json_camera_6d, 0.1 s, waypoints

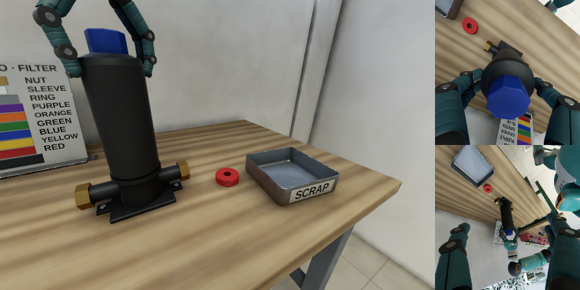R 204 -240 123, -57 73 37, -22 30 -93, 126, tips 0 -75 146, 12 74 147, -12 74 147. L -159 -121 252, 0 91 40, -57 33 -75, 82, tips 0 51 146, 12 -48 147, -12 -49 147. Base. Head -12 24. Camera 251, 0 -91 -41
{"right": {"position": [0.204, -0.240, 0.123], "rotation": [0.789, 0.615, 0.009, -0.222, 0.298, -0.928], "gripper": 0.126, "thumb": [0.000, -0.075, 0.146], "index": [0.012, 0.074, 0.147], "middle": [-0.012, 0.074, 0.147]}, "left": {"position": [-0.159, -0.121, 0.252], "rotation": [0.822, 0.231, -0.521, -0.570, 0.331, -0.752], "gripper": 0.082, "thumb": [0.000, 0.051, 0.146], "index": [0.012, -0.048, 0.147], "middle": [-0.012, -0.049, 0.147]}, "base": [0.000, 0.000, 0.000], "head": [-0.217, 0.420]}

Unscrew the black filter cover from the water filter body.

{"right": {"position": [0.204, -0.241, 0.123], "rotation": [0.785, 0.620, 0.007, -0.226, 0.296, -0.928], "gripper": 0.126, "thumb": [0.000, -0.075, 0.146], "index": [0.012, 0.074, 0.147], "middle": [-0.012, 0.074, 0.147]}, "left": {"position": [-0.159, -0.121, 0.252], "rotation": [0.965, 0.106, -0.241, -0.263, 0.389, -0.883], "gripper": 0.065, "thumb": [0.000, 0.031, 0.145], "index": [0.012, -0.034, 0.146], "middle": [-0.012, -0.035, 0.146]}, "base": [0.000, 0.000, 0.000], "head": [-0.227, 0.414]}
